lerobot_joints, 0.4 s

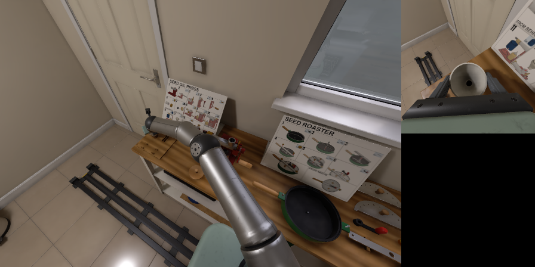R joints -52 77 36 46 -64 31 -142, 407 764 894, 32 54 -78, 86 -51 0, 80. Torso joints 580. Base. Head 29 49. Camera 0 188 1588, 57 32 -76, 49 -87 0
{"j1.pos": -52.3, "j2.pos": 76.6, "j3.pos": 36.0, "j4.pos": 46.1, "j5.pos": -63.7, "j6.pos": 31.4, "j7.pos": -142.3, "grip.pos": 73, "t1.pos": 579.6, "forward.pos": 0.0, "left.pos": 0.0, "turn_left.pos": 0.0, "pan.pos": 29.4, "tilt.pos": 49.0}

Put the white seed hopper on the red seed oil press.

{"j1.pos": -50.7, "j2.pos": 65.2, "j3.pos": 31.1, "j4.pos": 60.8, "j5.pos": -65.5, "j6.pos": 29.8, "j7.pos": -130.1, "grip.pos": 64, "t1.pos": 579.7, "forward.pos": 0.0, "left.pos": 0.3, "turn_left.pos": 0.0, "pan.pos": 29.4, "tilt.pos": 49.0}
